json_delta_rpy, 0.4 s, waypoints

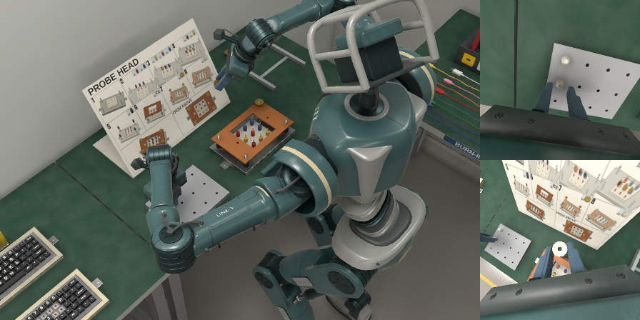R 469 38 219, 41 34 -85, 64 -77 0, 27. L 361 360 53, 0 0 -100, 0 -100 0, 28. Base. Camera -385 871 1357, 43 -45 -78, -74 -68 -1

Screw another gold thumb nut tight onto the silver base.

{"right": {"position": {"x": -42.5, "y": 51.9, "z": -58.4}, "rotation": {"roll": 0.5, "pitch": 0.1, "yaw": 10.1}, "grip": 0.00}, "left": {"position": {"x": 0.0, "y": -0.1, "z": 0.1}, "rotation": {"roll": 0.1, "pitch": 0.0, "yaw": 0.0}}, "base": {"forward": -0.2, "left": 0.1, "turn_left": 0.0}}
